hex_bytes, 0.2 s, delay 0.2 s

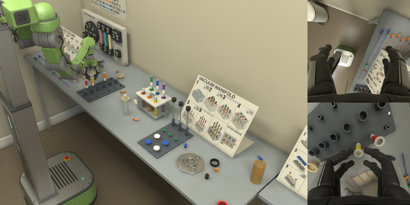R -428 1129 1911, 0 100 0, -98 0 -19, 25, tips 19 -21 146, 18 20 147, -18 20 146, -18 -20 146. L -1028 919 2169, 0 100 -1, 54 0 84, 126, tips 18 74 147, 18 -74 147, -18 -74 147, -18 74 147. Base. Camera 1204, 0 58 82, 100 0 0

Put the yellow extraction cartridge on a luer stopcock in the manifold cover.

800800800800800800D828008318008007B37F38007CF80180082F800800800800800800800000800800800800800800800800800800800800800800800
